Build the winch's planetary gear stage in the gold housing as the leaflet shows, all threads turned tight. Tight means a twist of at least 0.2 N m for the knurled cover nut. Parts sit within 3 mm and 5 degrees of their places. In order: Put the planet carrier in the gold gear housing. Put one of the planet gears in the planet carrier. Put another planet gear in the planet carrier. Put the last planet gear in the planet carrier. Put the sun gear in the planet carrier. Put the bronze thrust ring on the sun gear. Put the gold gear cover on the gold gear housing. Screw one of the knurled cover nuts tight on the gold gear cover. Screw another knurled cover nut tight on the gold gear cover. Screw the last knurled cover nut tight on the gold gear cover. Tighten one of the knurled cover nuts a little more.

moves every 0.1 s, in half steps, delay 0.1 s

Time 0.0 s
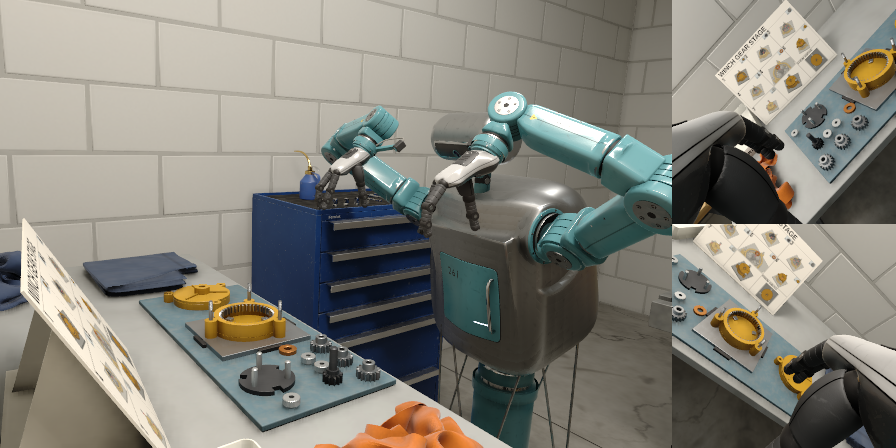C510 R506539554500600500413500451096t515488623i521606624m504606625e503509633 L552536471500600500587500549096t515512623i521394624m504394625e624515436

hold
B503503500
B509510500
B518520500
B527530500
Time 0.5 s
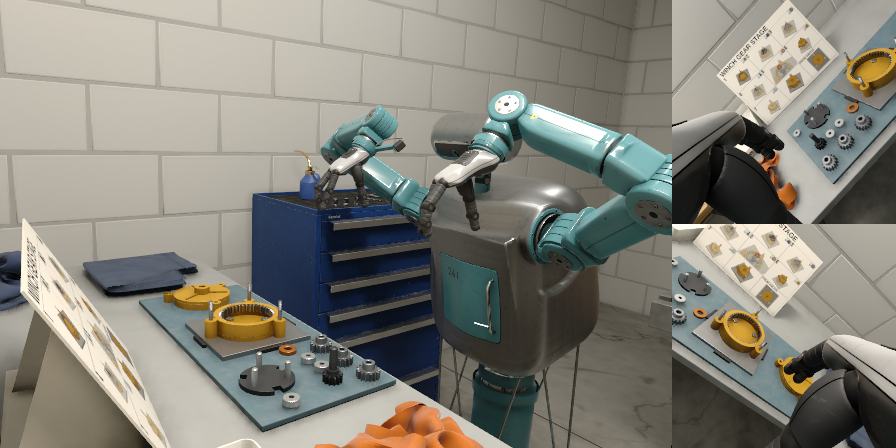C510 R505539550500600499413500451096t515488623i521606624m504606625e503509631 L551536468500600500587500549096t515512623i521394624m504394625e623515434

B533537500
B537542500
B540545500
B541545500
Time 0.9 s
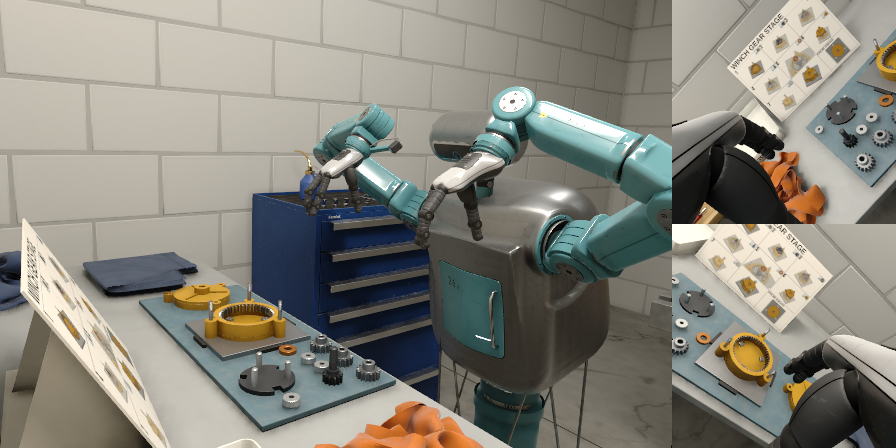C510 R500539528500600500413500451096t515488623i521606624m504606625e498510610 L546536445500600500587500549096t515512623i521394624m504394625e619515414

B539543501
B534538501
B528532500
B521523500
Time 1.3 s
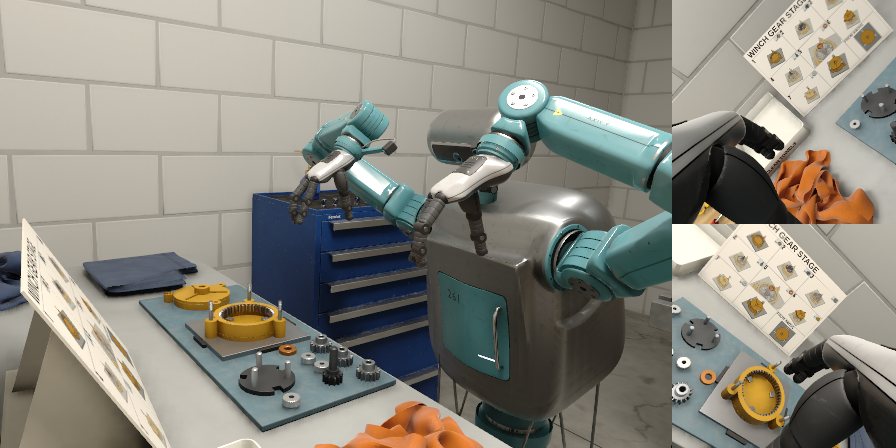C510 R495539503500600500413500451096t515488623i521606624m504606625e493509585 L541536420500600500587500549096t515512623i521394624m504394625e613515389

B512514500
hold
hold
hold
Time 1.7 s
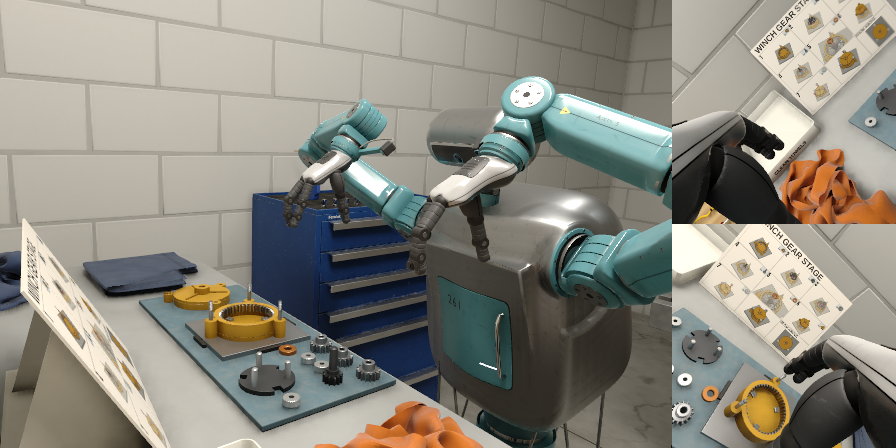C510 R494539497500600500413500451096t515488623i521606624m504606625e491509576 L540536414500600500587500549096t515512623i521394624m504394625e611515380

hold
hold
hold
hold
hold
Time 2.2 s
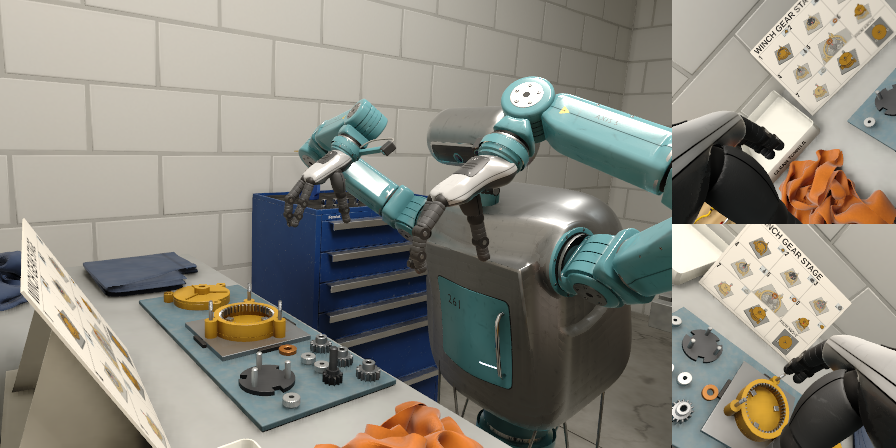C510 R494539497500600500413500451096t515488623i521606624m504606625e491509576 L539536414500600500587500549096t515512623i521394624m504394625e611515380

R500498500 L500498500
R502490501e494502495 L502490501e491502496
R504476502e490498489 L504476502e485498495
R504462502499500502500e492488488 L504462502499500502500e486486498
R504452502e498478490 L504450502e488474501
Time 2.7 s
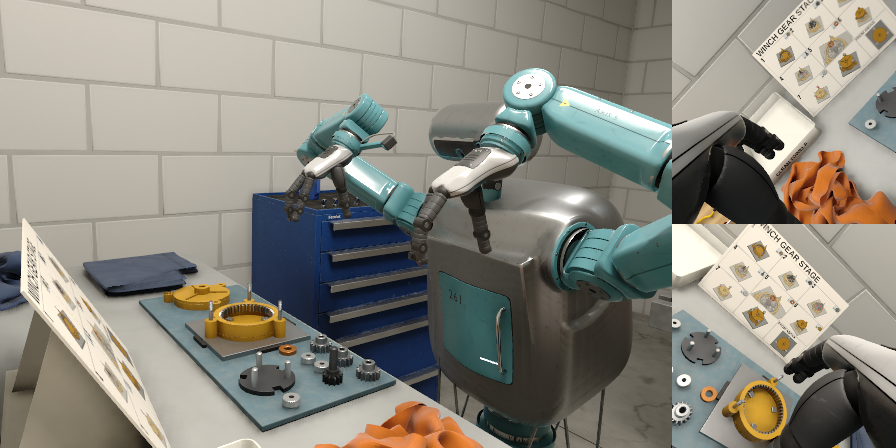C510 R494536497500600500413500451096t515488623i521606624m504606625e490509575 L540532414500600500587500549096t515512623i521394624m504394625e610515379

R502442501e501472489 L502442501e489468506
R500446500e502472490 L500448500e489468506
R498452499e503472493 L500452500e492468507
R500458500e504472495 L500458500e495470506
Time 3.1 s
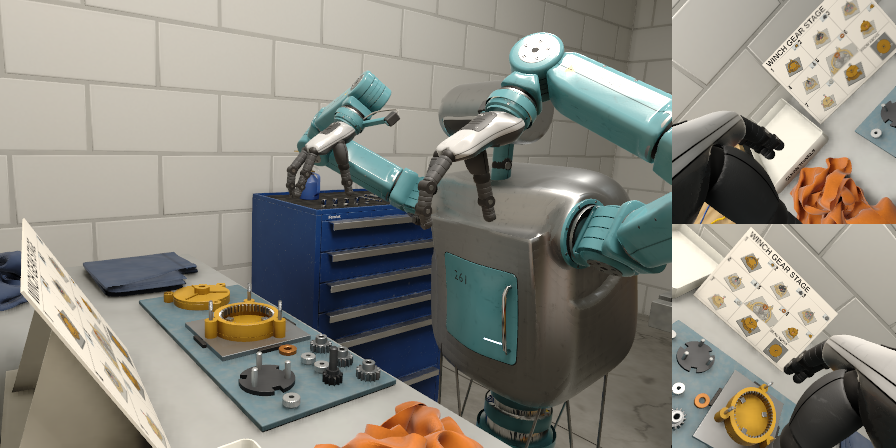C510 R494524497499600499413499451096t515488623i521606624m504606625e490504573 L540521415499600500587501549096t515512623i521394624m504394625e607509380

R500460500e505472498 L500460500e497470505
R500460500e505472498 L498462499e497470505
R500458500e504472495 L498458499e495468506
R498458499e504470495 L498458499e495468506
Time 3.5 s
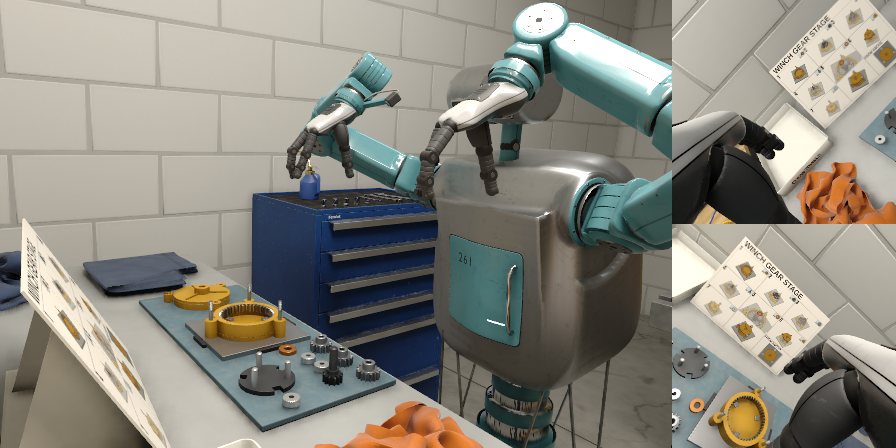C510 R494515497499600500413499451096t515488623i521606624m504606625e491498572 L540512415499600500587501549096t515512623i521394624m504394625e606502382

R498458499e506470496 L500458500e495468506
R498458499e505472494 L498458499e492470507
R498462499e502478490 L498462499e490474507
R497472497501500498500e502484492 L496472498501500498500e494478504
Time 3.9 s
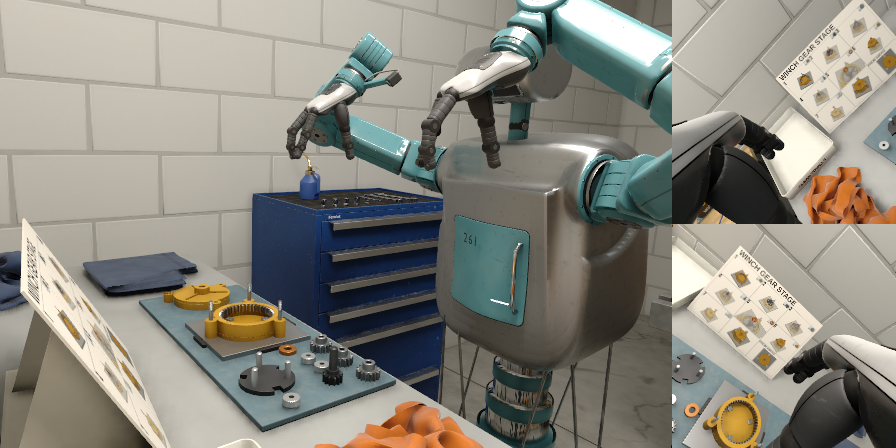C510 R494506497499600500413499451096t515488623i521606624m504606625e492491571 L540503414499600500587501549096t515512623i521394624m504394625e605495383

R496486498e498496490 L496486498e492494503
Re497506492 Le491504500
hold
hold
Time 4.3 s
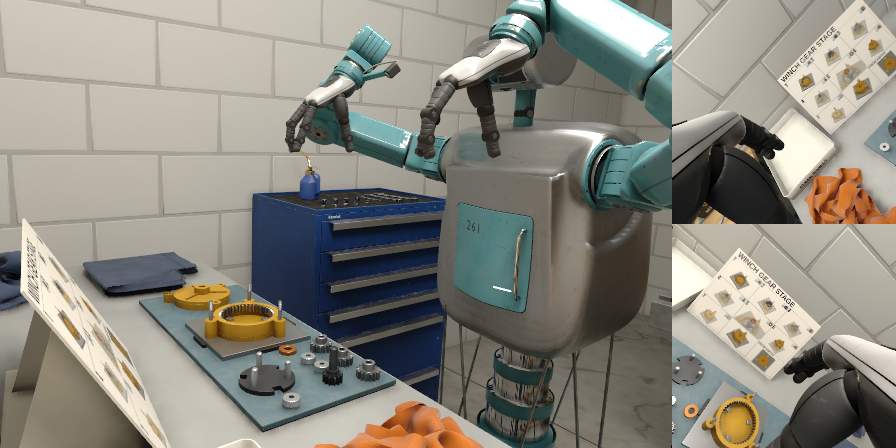C510 R493504497500600500413500451096t515488623i521606624m504606625e492490569 L539500414500600500587500549096t515512623i521394624m504394625e604494384

hold
hold
R499476493498502499500t500502501i500498501m500497500e505480498
R496462485496504500500t500508501i500492501m500492500e512460497
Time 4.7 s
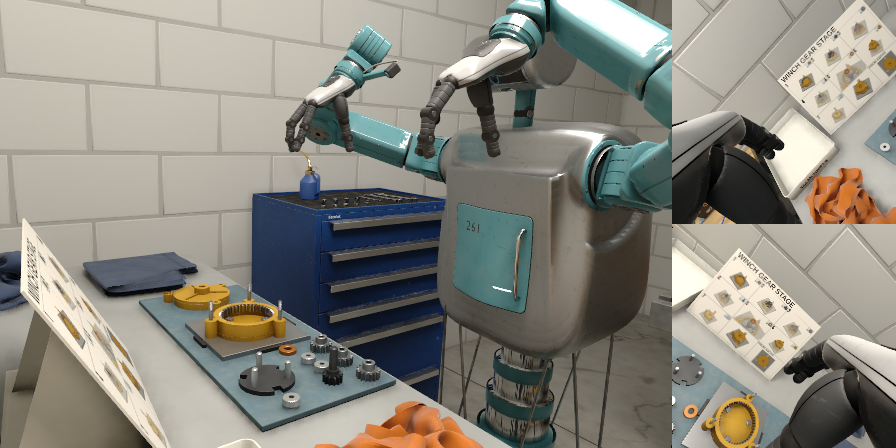C510 R493503497500600500413500451096t515488623i521606624m504606625e492490569 L539500414500600500587500549096t515512623i521394624m504394625e603494384

R490498464491512500500m500499500e511466501
R482550448485520500500t500511503i500493502m500495501e506484496
R479582442480526500500t500502500i500499500m500498500e495512487
R479592442478530501500t500503500i500497500m500496500e487532476 L498500499
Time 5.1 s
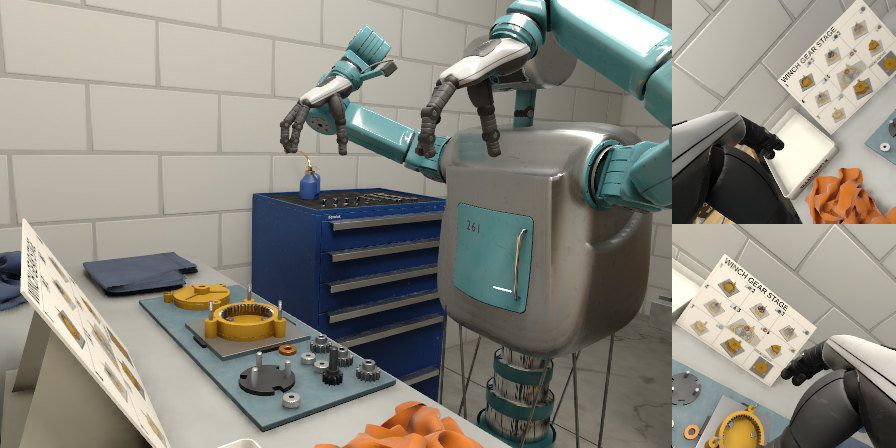C510 R491506488500600492408497461086t515498626i521597626m504601626e494484568 L540500414500600500587500549096t515512623i521394624m504394625e603494384

R482592443476530500500t500499499i500499499m500496500
R484588444476530500500t500501499i500499499m500496500
R483586446476532500500t500511501i500494501m500496500
R482584448476532500500t500500499i500499500m500499500
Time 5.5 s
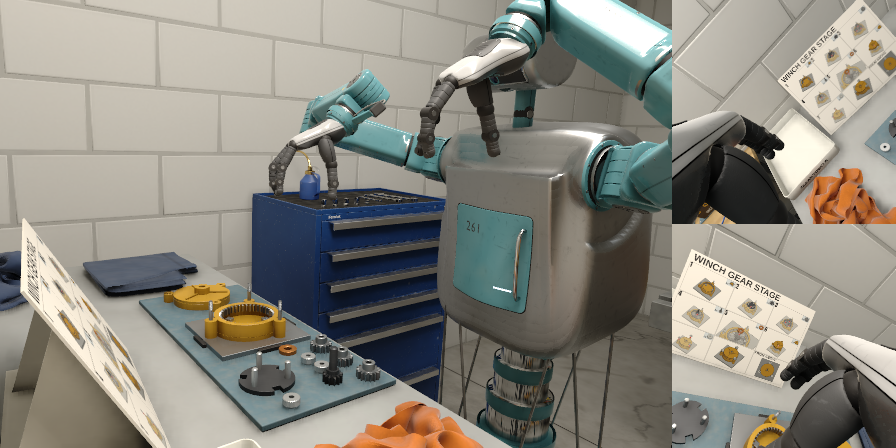C510 R486525476496597476402492483080t515500625i521594625m504596626e491493561 L539500414500600500587500549096t515512623i521394624m504394625e603494384

R484582449474532499500m500499500
R487582448473532501500t500495499
R485584447475532502500e502552448
R485586447476530500500
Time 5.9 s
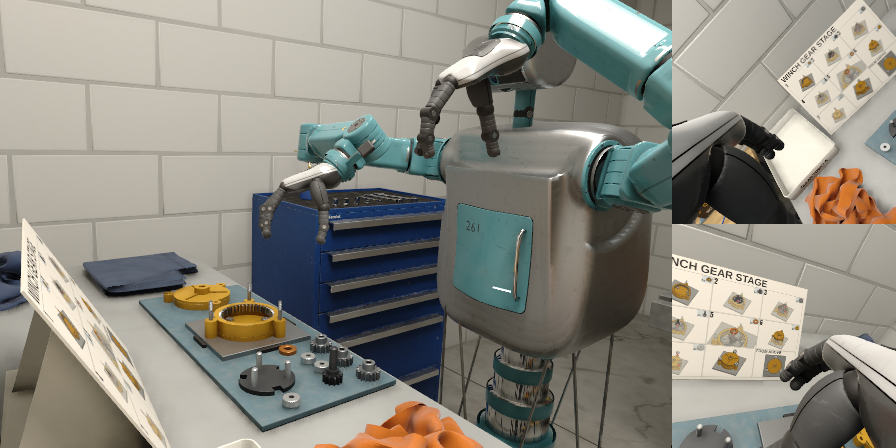C510 R483543464489591460401491509079t515500624i521594626m504594626e489504551 L539500414500600500587500549096t515512623i521394624m504394625e603494384

R485588447476530500500
R485594451476532500500
R489598462478530501500
R494602475479528501500
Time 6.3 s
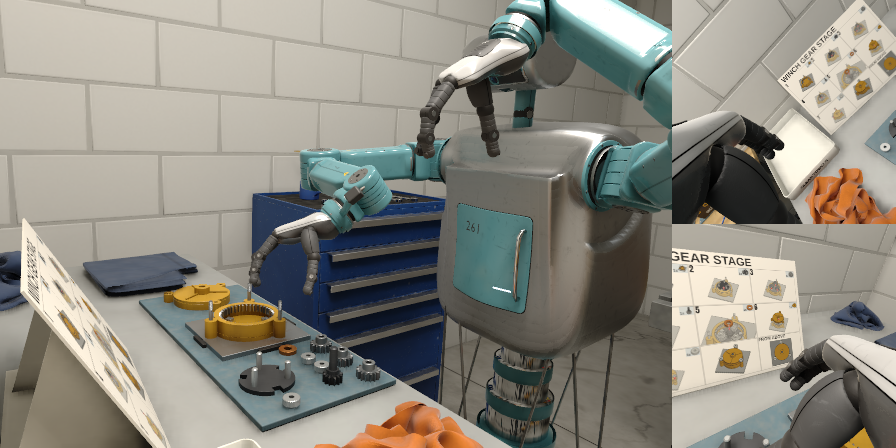C510 R479562453479583449405495532080t515499624i521594626m504594626e491518539 L539500414500600500587500549096t515512623i521394624m504394625e603494384

R497592488482522501500
R500578496485516500500
R501558498491510500500
R500540500
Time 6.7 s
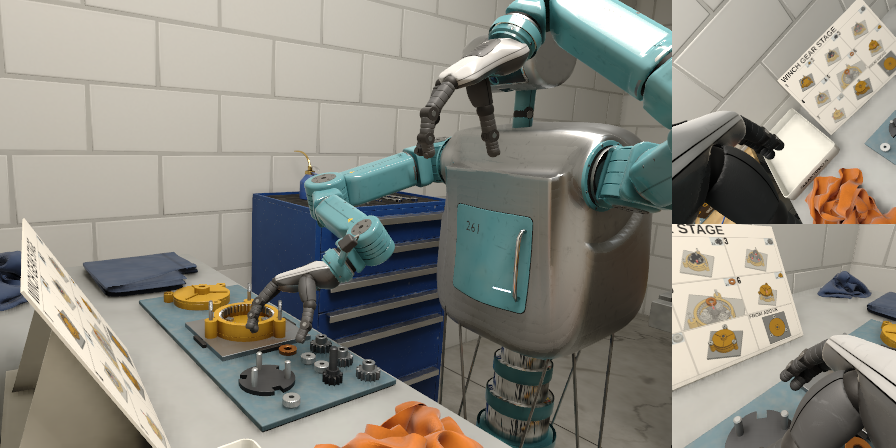C510 R478580450471577443411500546080t515499624i521594626m504594626e496533534 L539500414500600500587500549096t515512623i521394624m504394625e603494384

R499520502500502500500
hold
hold
hold
R500518500e507522503
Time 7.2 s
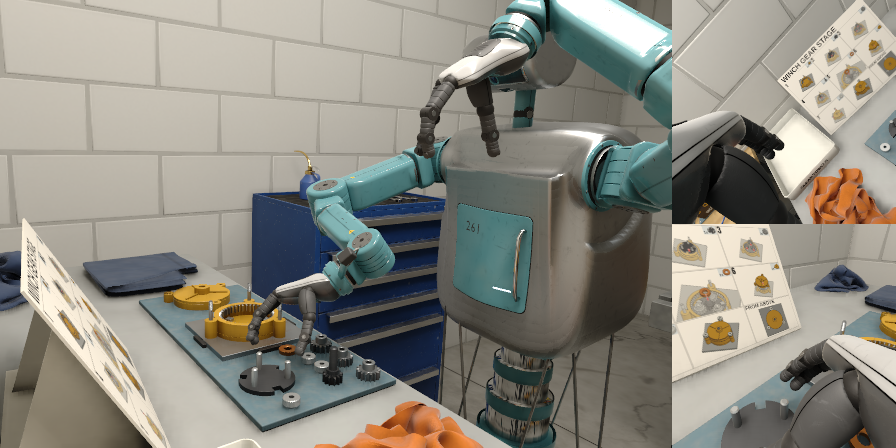C510 R478584450470577443412500547080t515499624i521594626m504594626e498536534 L539500414500600500587500549096t515512623i521394624m504394625e603494384

R500536500e515540507
R500538500e517540506
R501526498498500499500e513528506
R500516500
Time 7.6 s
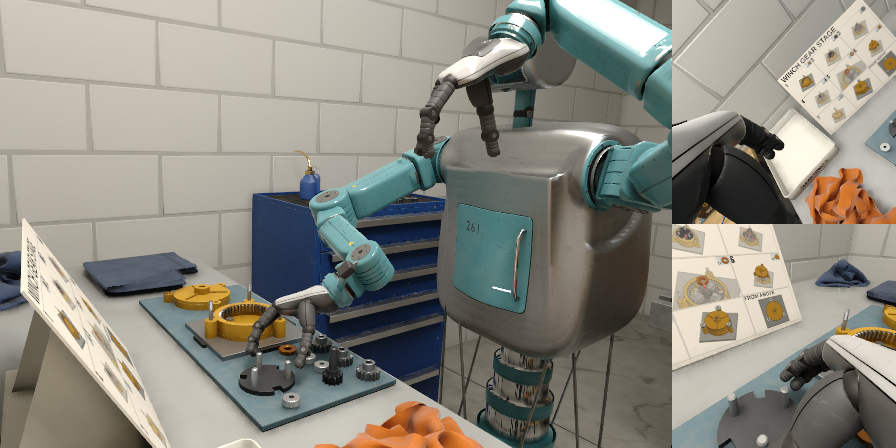C510 R478590450470577443412500547080t515499624i521594626m504594626e500542534 L539500414500600500587500549096t515512623i521394624m504394625e603494384

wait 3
Rt500504500i500498500m500498500
Rt500506500i500496500m500496500
Rt500506500i500496500m500495500
Rt500506500i500496500m500495500
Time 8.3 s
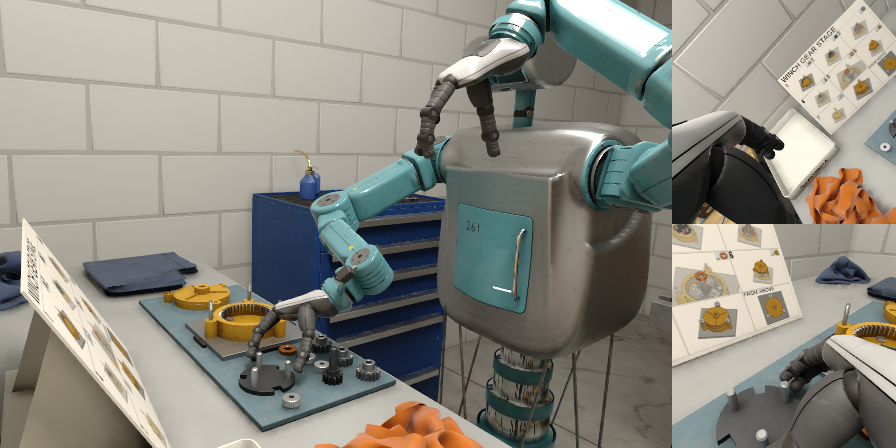C510 R478591450470576443412500547073t515503624i521591626m504592626e501544535 L539500414500600500587500549096t515512623i521394624m504394625e603494384

Rt500506500i500496500m500495500
Rt500505500i500496500m500495500
Rt499500500i500501500m500495500
Rt500501500i500501500m500500499
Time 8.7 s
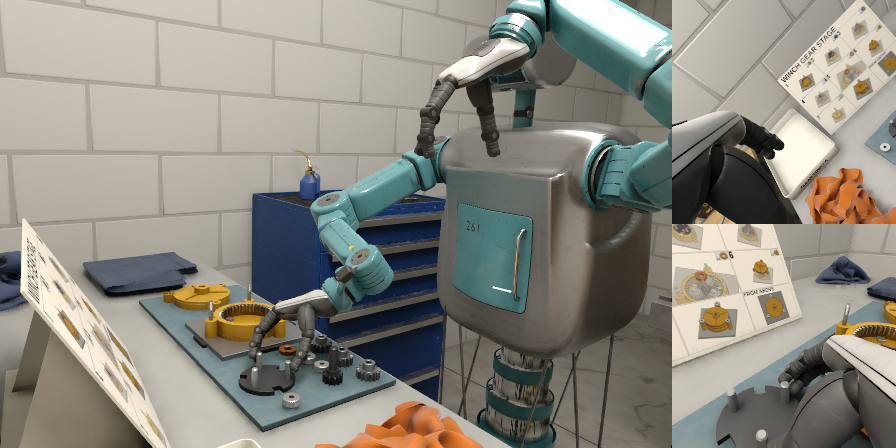C510 R478591450470576443412500547064t515508624i521588626m504586626e501544535 L539500414500600500587500549096t515512623i521394624m504394625e603494384

Rt500510500i500494500m500498499
Rt501520499i500488500m500495499
R500496500t501525497i499484499m500492499
R500478500
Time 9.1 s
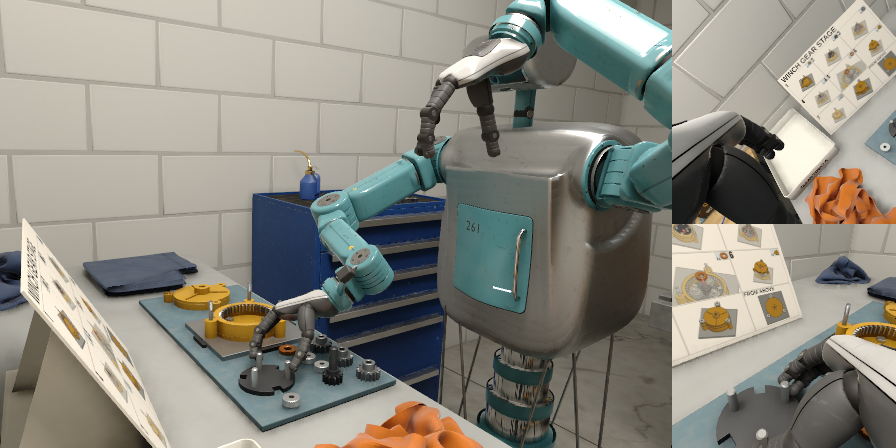C510 R478591450470576443412500547060t515511625i522587626m504585625e501544535 L539500414500600500587500549096t515512623i521394624m504394625e603494384

R499452502500502500500t502524496i499483499m501491499
R495426511500508500500m501491499
R492412527500514500500e481462507
R481424555499518502500e477466527
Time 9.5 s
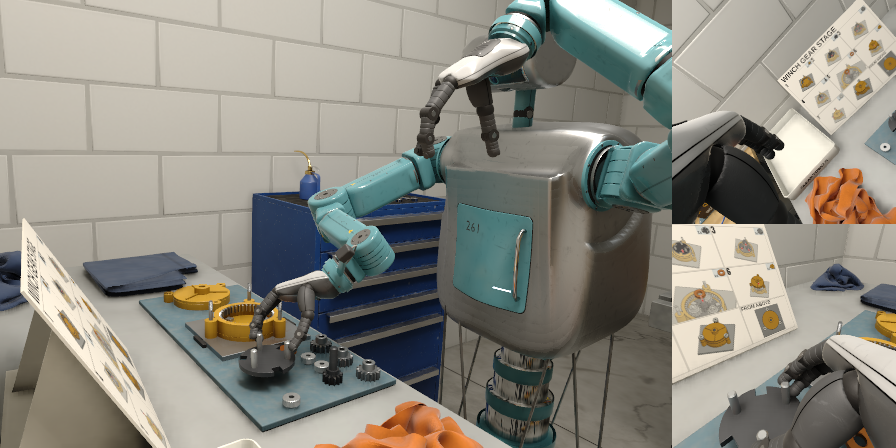C510 R477581452468577444414501550060t514511624i521587626m504585625e499541535 L539500414500600500587500549096t515512623i521394624m504394625e603494384

R472446580499520502500e475478550
R467468595500524500500e478490562
R467478599500524500500e482494567
R466482601500524500500e485494570
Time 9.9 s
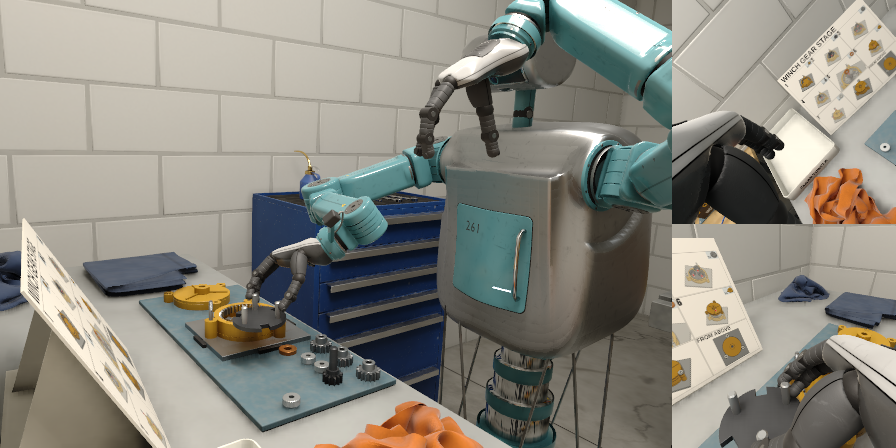C510 R471570469460577450422501563060t514511624i521586626m504585625e494536544 L539500414500600500587500549096t515512623i521394624m504394625e603494384

R466484601500524500500e489492572
R465490599500524500500e493492572
R468502593502520501500t504525496e499496568
R478524567502516501500e504508548
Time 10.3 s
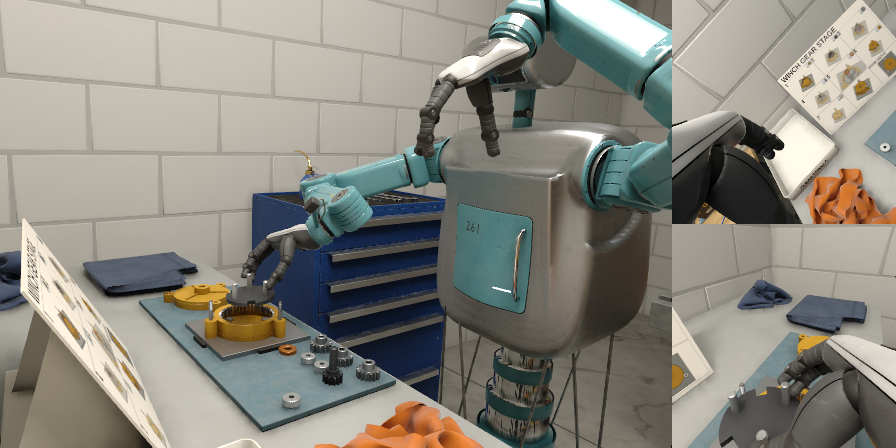C510 R464568490452577457434501575060t514511624i521586626m504585625e492535560 L539500414500600500587500549096t515512623i521394624m504394625e603494384

R489544539499514502500e508518521
R495548515
R498534504
R502518501
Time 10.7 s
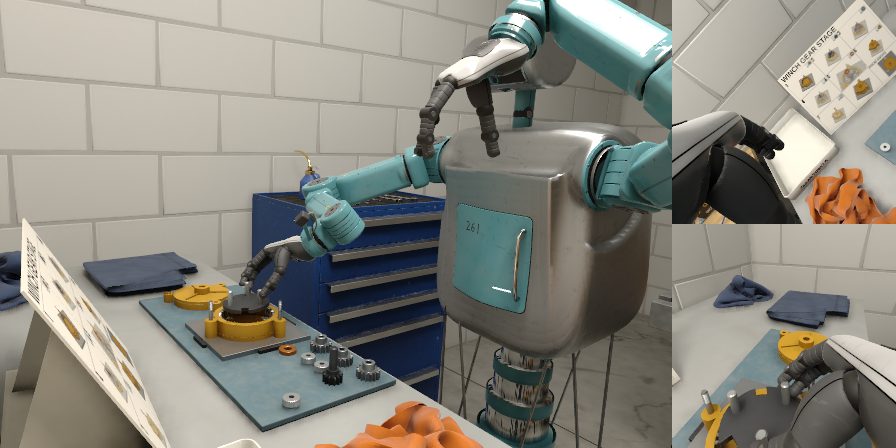C510 R461577498449577461440500580060t515511624i521586626m503585625e494538566 L539500414500600500587500549096t515512623i521394624m504394625e603494384

R503504499500500500500
hold
hold
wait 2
R502500501499500502500
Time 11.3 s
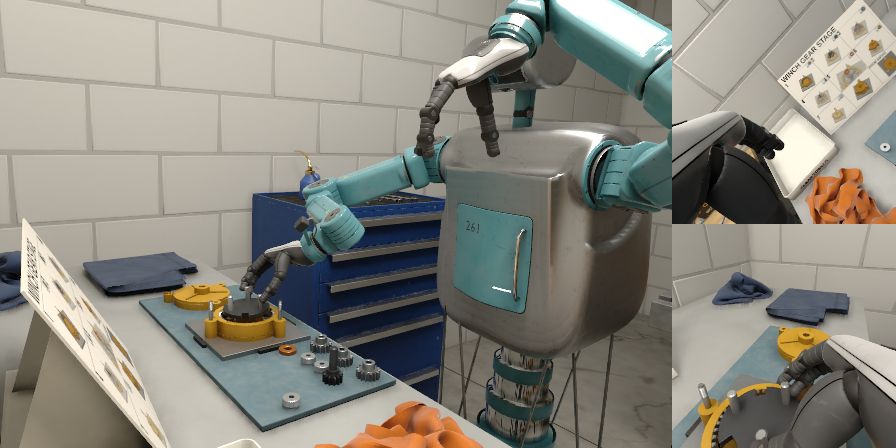C510 R462578498449577461440500580060t515511624i521586626m503585625e494539566 L539500414500600500587500549096t515512623i521394624m504394625e603494384

R502504501
R502508501
R500508500
R500508500
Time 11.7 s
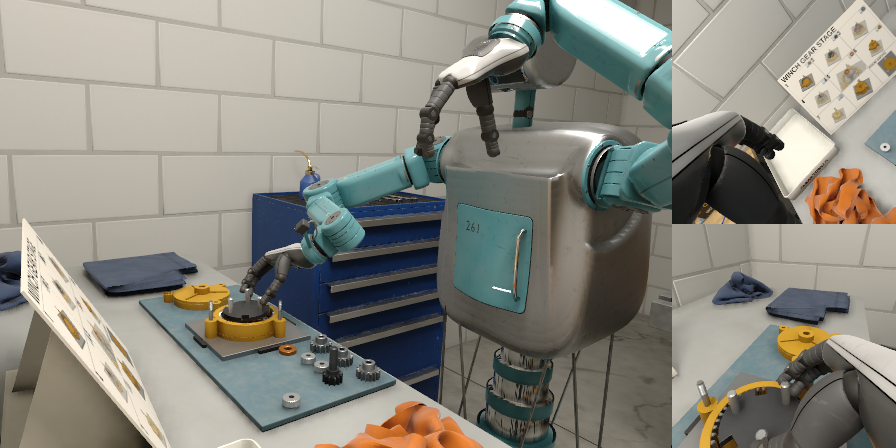C510 R462580498449576461440500580060t515511624i521586626m503585625e494540566 L539500414500600500587500549096t515512623i521394624m504394625e603494384

R502508501
R502508501
R502508501
R500508500
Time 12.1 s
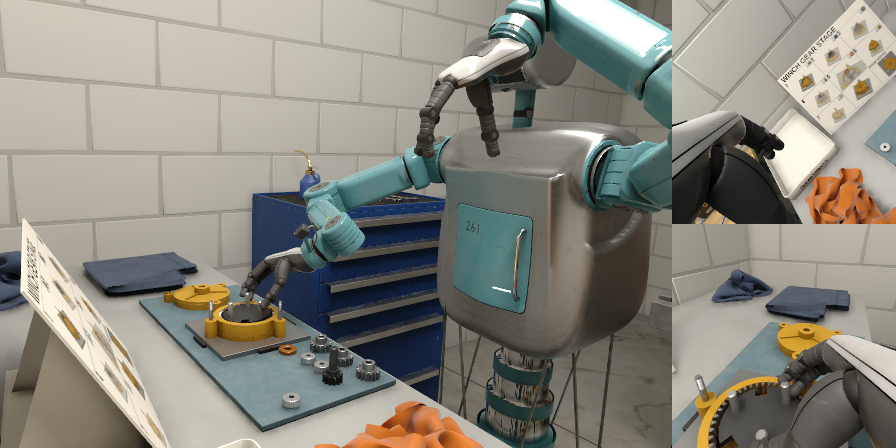C510 R462582498448576461440500580060t515511624i521586626m503585625e495541566 L539500414500600500587500549096t515512623i521394624m504394625e603494384

R502510501
R502510501
R502508501
R500506500
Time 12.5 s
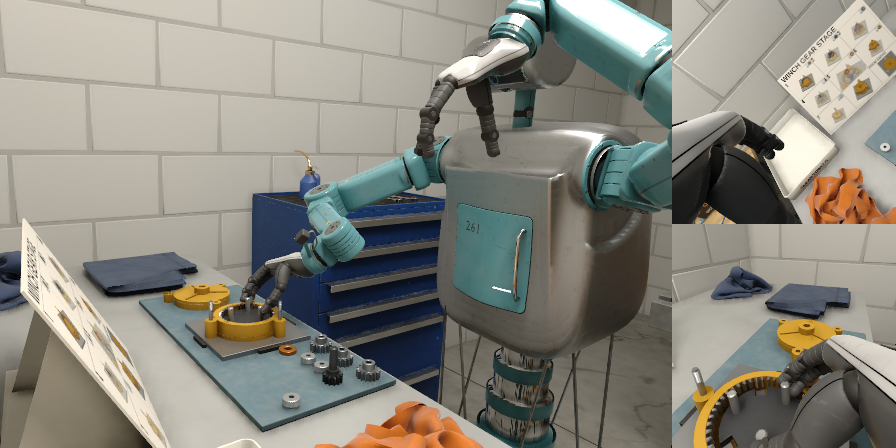C510 R462585498449576461440500580060t515511624i521586626m503585625e495542566 L539500414500600500587500549096t515512623i521394624m504394625e603494384

R500506500
hold
hold
R500500500t503519498i498488499m501494500
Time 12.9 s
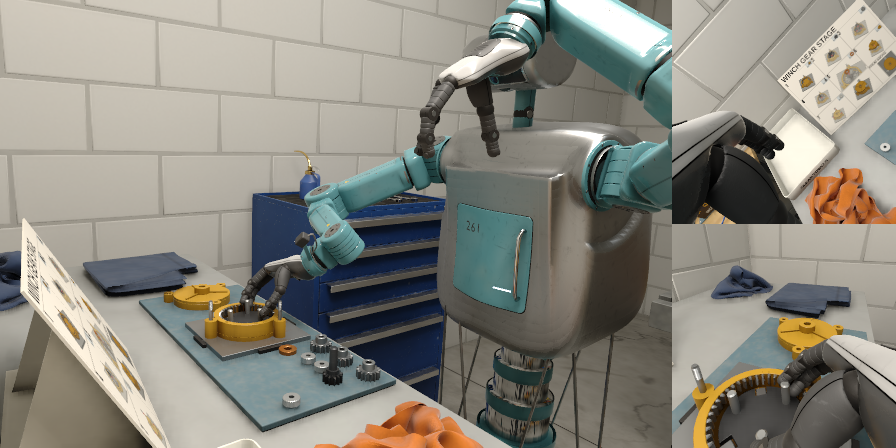C510 R462586498448576461440500580060t515511624i522586626m504585625e496543566 L539500414500600500587500549096t515512623i521394624m504394625e603494384

Rt501506500i499496500m500498500
Rt500499500i500501500m500501500
Rt500499500m500502500
Rt500499500i500502500m500503500
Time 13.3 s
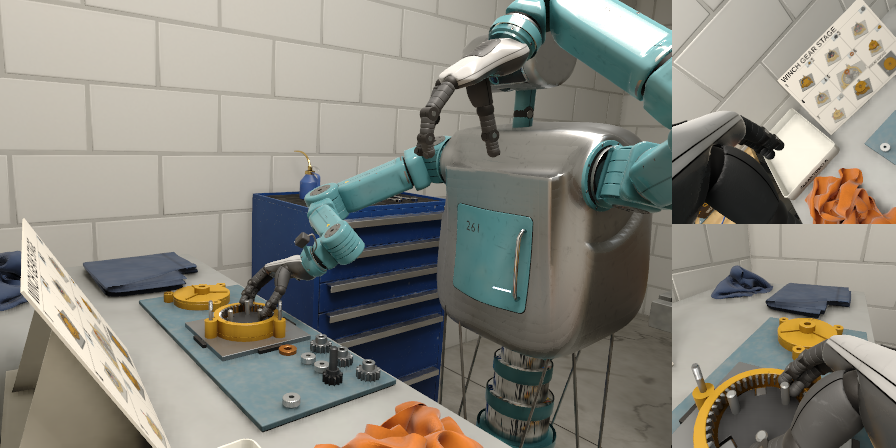C510 R462586497448576461440500580063t514509624i521588626m504585625e496543566 L539500414500600500587500549096t515512623i521394624m504394625e603494384

Rt501498500i500502500m500503500
R500500500t501498500i500503500m500504500
R500498500i500501500m500504500
R500494500t500499500i500499500m500504500
R500488500i500497500
